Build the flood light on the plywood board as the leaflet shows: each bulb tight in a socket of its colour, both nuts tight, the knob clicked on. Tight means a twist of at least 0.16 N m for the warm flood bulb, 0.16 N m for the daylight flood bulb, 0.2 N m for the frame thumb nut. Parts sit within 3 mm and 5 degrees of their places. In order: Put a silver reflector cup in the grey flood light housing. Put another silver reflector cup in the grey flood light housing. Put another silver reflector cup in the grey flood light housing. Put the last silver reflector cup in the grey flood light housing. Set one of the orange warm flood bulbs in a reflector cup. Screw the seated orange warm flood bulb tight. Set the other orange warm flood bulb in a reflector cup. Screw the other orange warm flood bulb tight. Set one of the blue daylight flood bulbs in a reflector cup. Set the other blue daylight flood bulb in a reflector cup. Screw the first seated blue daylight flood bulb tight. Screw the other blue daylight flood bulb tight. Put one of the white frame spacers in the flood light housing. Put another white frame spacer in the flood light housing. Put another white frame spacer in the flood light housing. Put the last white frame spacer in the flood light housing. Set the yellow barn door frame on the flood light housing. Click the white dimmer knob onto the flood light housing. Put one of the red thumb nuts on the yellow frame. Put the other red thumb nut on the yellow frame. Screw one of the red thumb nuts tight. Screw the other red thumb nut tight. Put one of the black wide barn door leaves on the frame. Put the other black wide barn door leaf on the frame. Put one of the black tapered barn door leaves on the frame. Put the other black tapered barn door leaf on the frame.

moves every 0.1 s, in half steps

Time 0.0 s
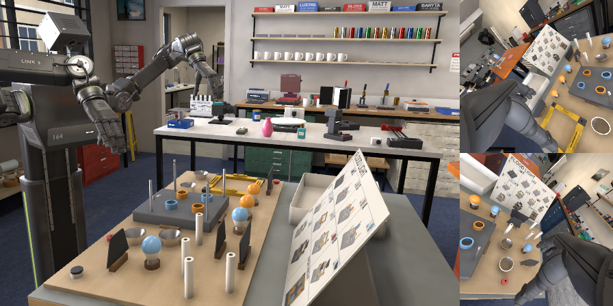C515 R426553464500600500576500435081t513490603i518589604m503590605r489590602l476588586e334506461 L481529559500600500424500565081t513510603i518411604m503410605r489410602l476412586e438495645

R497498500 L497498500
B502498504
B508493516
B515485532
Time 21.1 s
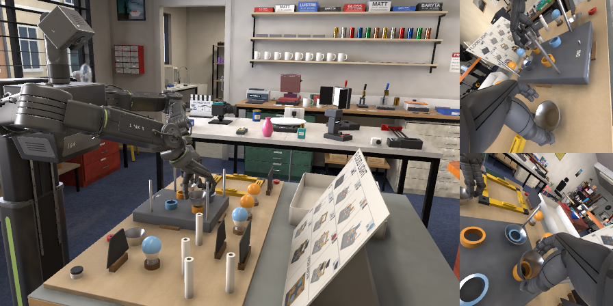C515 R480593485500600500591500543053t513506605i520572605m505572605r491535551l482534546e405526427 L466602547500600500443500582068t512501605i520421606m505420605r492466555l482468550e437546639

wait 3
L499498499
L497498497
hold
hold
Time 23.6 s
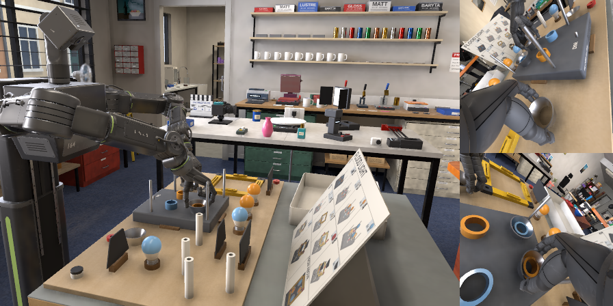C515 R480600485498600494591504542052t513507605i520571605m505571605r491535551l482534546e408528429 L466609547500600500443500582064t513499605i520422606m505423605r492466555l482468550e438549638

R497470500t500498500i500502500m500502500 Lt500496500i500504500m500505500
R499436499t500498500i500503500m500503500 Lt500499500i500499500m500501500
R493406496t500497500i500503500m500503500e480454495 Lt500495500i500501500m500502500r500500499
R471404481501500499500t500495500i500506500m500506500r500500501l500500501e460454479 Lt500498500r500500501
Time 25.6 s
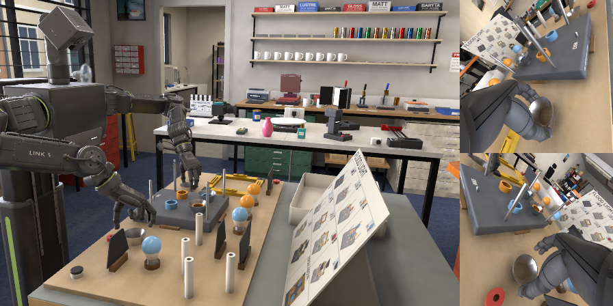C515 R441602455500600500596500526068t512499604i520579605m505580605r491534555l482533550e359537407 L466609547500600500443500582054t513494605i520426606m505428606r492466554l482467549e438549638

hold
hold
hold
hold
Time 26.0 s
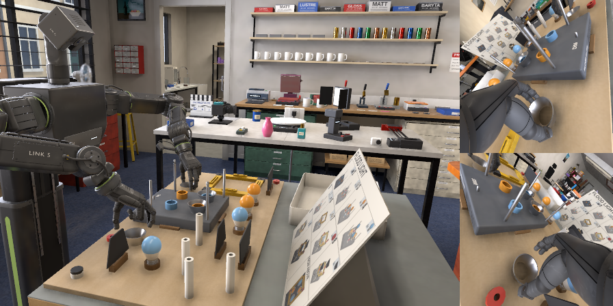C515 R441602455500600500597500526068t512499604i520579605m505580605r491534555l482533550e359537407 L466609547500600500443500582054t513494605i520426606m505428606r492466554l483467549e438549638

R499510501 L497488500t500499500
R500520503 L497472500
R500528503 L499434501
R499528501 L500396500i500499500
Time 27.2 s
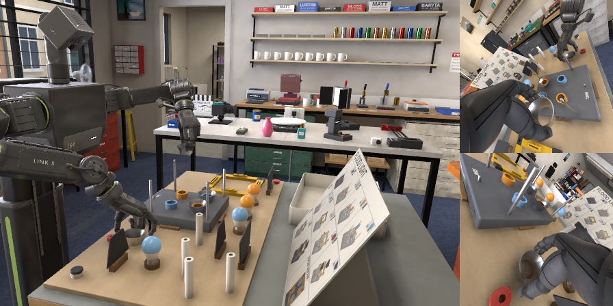C515 R441609455500600500597500526068t512499604i520579605m505580605r491534555l482533550e362539407 L466567529500600500465500594053t513493604i520427606m505428605r492466553l482467548e448532625

L490484390499546499500t500499500
L491522404497540500500m500501500e536512411
L493564434497528500500r500500501l500500501
L497594465499516499500t500499500
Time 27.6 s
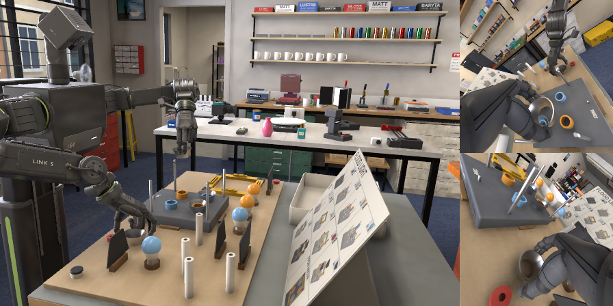C515 R441609455500600500597500526068t512499604i520579605m505580605r491534555l482533550e361539407 L465566514500600500487500599054t513494604i520427606m505428605r492466553l482467548e455532609

L500610489499506499500
L497614500
L497600503i500499500
L496578504
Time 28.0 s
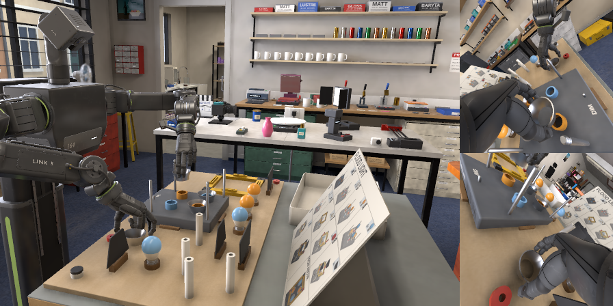C515 R441608455500600500597500526068t512499604i520579605m505580605r491534555l482533550e361539407 L465586510500600500491500600054t513494604i520426606m505428605r492466554l482467549e456542608

L497552503e500520497
L497530503
L499516501
Lr500501501
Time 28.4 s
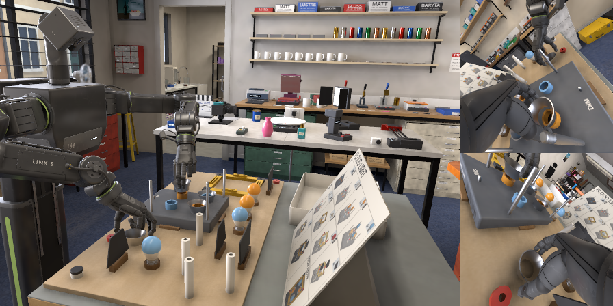C515 R441609455500600500596500526068t512499604i520579605m505580605r491534555l482533550e361539407 L465593511500600500491500600054t513494604i520426606m505428605r492466554l482467549e456544608

hold
hold
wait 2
L499498504
hold
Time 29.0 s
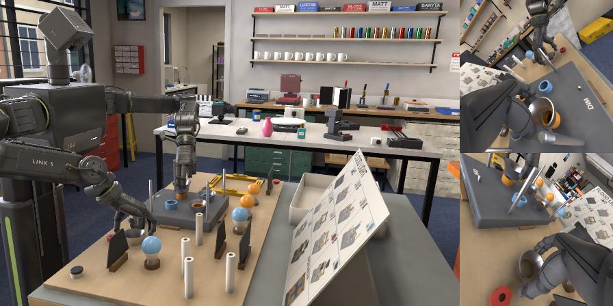C515 R441609455500600500597500526068t512499604i520579605m505580605r491534555l482533550e361539407 L465594511500600500491500600054t513494604i520426606m505428605r492467555l482467549e456544608

R499498504
hold
hold
hold
R499500501t500504500i500497500m500498500 L499500504500500503500
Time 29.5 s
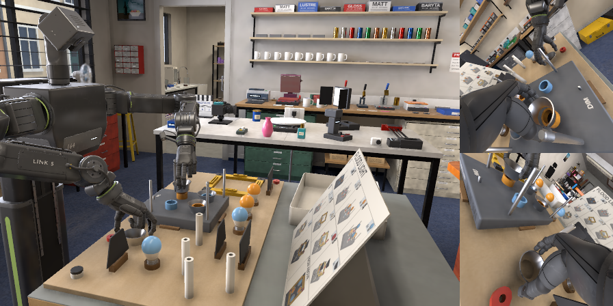C515 R441608455500600500597500526068t512499604i520579605m505580605r491534555l482533550e361539407 L465594511500600500491500600054t513494604i520426606m505428605r492467555l482467549e456544608

Rt500507500i500495500m500495500 L499502504499500504500
L499504504497500509500
R499498501i500496500m500495500 L500504503499500510500
Rt500504500i500498500m500499499 L500504503499500510500
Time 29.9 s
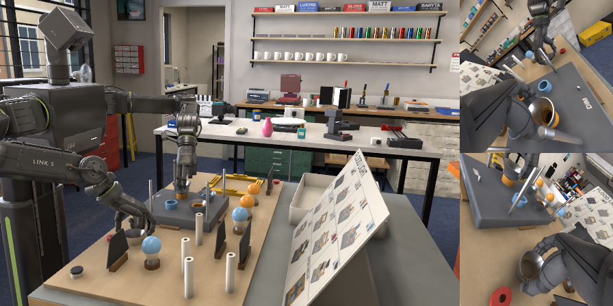C515 R441609455500600500597500526058t513505604i520575605m505576605r491534555l482533550e361539407 L465594511497600499491501600054t513494604i520426606m505428605r492467555l482467549e456545608

Rt500506500i500497500m500498499r500500498l501500499 L500504503499500507500
Rt500500501i500499500m500499500r501500500l501500500
Rt500499500 L499500501499500504500
Rt500498500r500500501l500500501 L499500501
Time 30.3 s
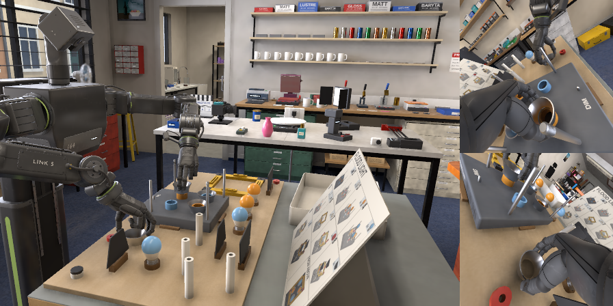C515 R441609455500600500597500526055t512506605i520573605m505574605r492534555l482533549e361539407 L465595511493600499491501600054t513494604i520426606m505428605r492467555l482467549e456546608

hold
hold
hold
Rt500501500
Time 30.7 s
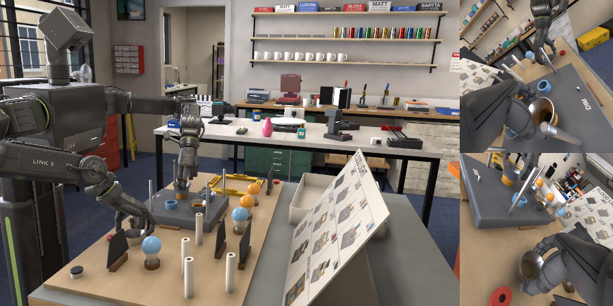C515 R441609455500600500597500526056t512505604i520573605m505573605r492534555l482533550e361539407 L465595511492600498491501600054t513494604i520426606m505428605r492467555l482467549e456547608

hold
L497504503
L497510503
L497518503
L499522501
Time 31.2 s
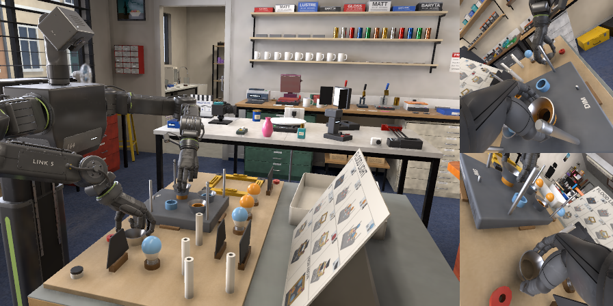C515 R441609455500600500597500526056t512505604i520573605m505573605r492534555l482533550e361539407 L465596511492600498491501600054t513494604i520426606m505428605r492467555l482467549e456547608

L499520501
L499516501
L499510501
hold
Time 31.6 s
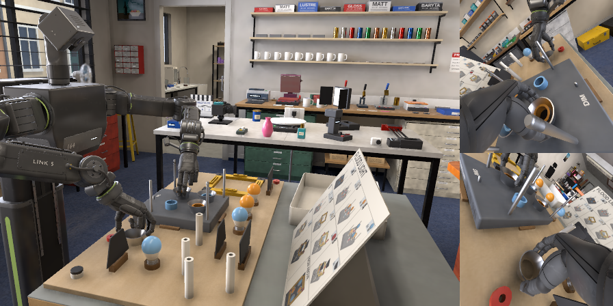C515 R441609455500600500597500526056t512505604i520573605m505573605r492534555l482533550e361539407 L465600511492600498491501600054t513494604i520426606m505428605r492467555l482467549e456549608

L497502503
hold
hold
hold
R499490501 Lt499500500m500501500
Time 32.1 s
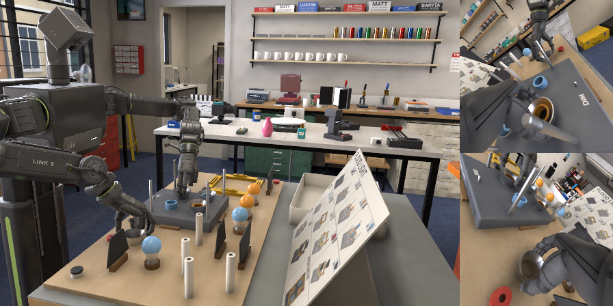C515 R441609455500600500597500526056t512505604i520573605m505573605r492534555l482533550e361539407 L465600511492600498491501600054t513494604i520426606m505428605r492467555l482467549e456549608

R499476501 L499496501500498500500t500501500m500501500
R497440503 L499484501i500499500m500499500
R499406504 L499466501t500502500i500498500m500498500
R499382504e482468502 L500430503t500503500i500497500m500497500
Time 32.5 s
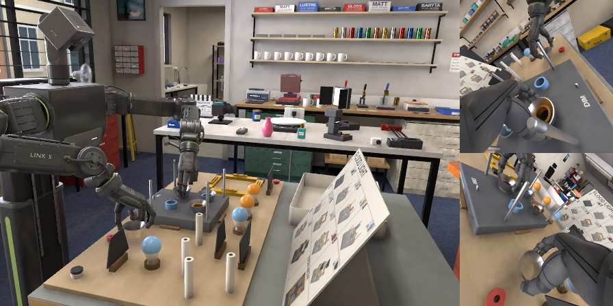C515 R441601455500600500597500526056t512505604i520573605m505573605r492534555l482533550e359538407 L465598511492600498490501600056t512495604i520425606m505427605r492467555l482467549e456548608

R502372510 L506398503499498499500t500503500i500496500m500496500
R511376524 L531388507500482497500t500506500i500495500m500494500
R521384545 L563402512503462497500i500498500l500500501e500442500
R535406571t501501500 L595432515503442497500t500503500r500500501e500448497
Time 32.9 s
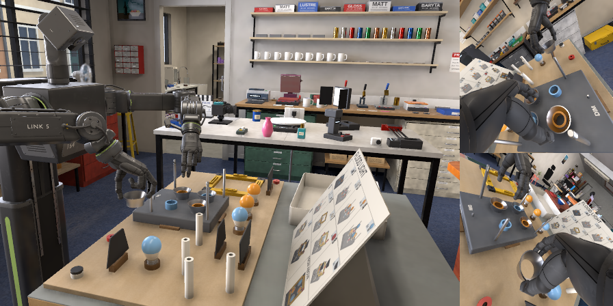C515 R442583457500600500597500526056t512505604i520573605m505573605r492534555l482533550e360531407 L468584512493600498485501599065t512499604i520420606m505422605r492467555l482467549e456540609

R547428590 L617460519503428497500
R553448604 L629480519504422496500
R558462611t500501500e620436544 L634486521504418496500
R556482613e621446552 L634488521504418493500
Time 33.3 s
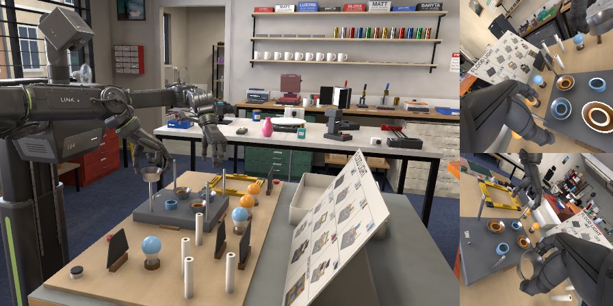C515 R451570474500600500597500526055t513505604i520573605m505573605r492534555l482533550e377521413 L490577515495600498443498582068t512501604i520421606m505420605r492467556l482467550e456535607

R552504606e615462558 L632490522504418493500
R541540585e598490550 L629498519504420493500
R528572561t500502501 L625508518504422493500
R515594533 L607538515504434493500
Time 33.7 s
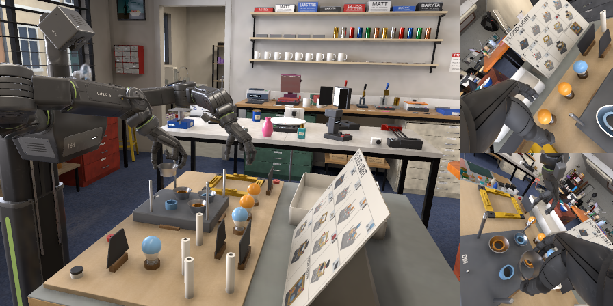C515 R459574489499600500597501526055t513506604i520573605m505573605r492534555l482533550e394517421 L512576519497600499413498548068t512501604i520421606m505420605r492467556l482467550e458532598

R505600515 L581566510504448493500
R499590504 L548576507503468494500
R497572500i500498500m500498500 L523570505
R497548500t500503500r500500498l500500498 L507548504500494497500
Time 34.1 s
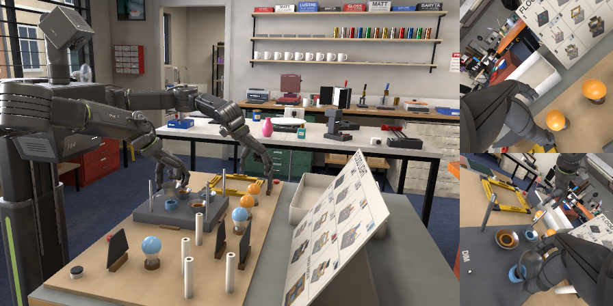C515 R460590491500600500597500526055t513506605i520573605m505573605r492534555l482533550e399525422 L523587520500600500404500527068t512501604i520421606m505420605r492467556l482467550e459537591

R496528502 L499528504
R496514502r500500497 L497514503
Rl501501498
Rr500501498
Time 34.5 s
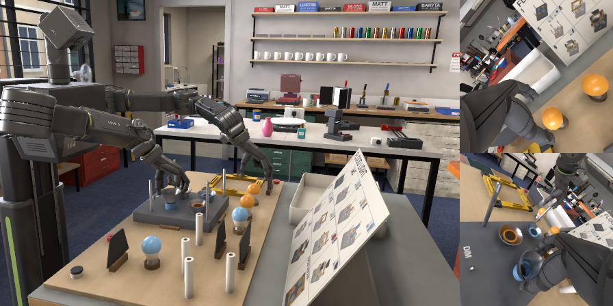C515 R459593491500600500597500526054t513506605i520572605m505573605r492534553l482533548e400527422 L524590520500600500403500526068t512501604i520421606m505420605r492467556l482467550e459539591

hold
Rl500500499
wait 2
R499504501497500503500 L497508500t500495500i500504500m500505500
R500508500494500503500e515492514 L497520500
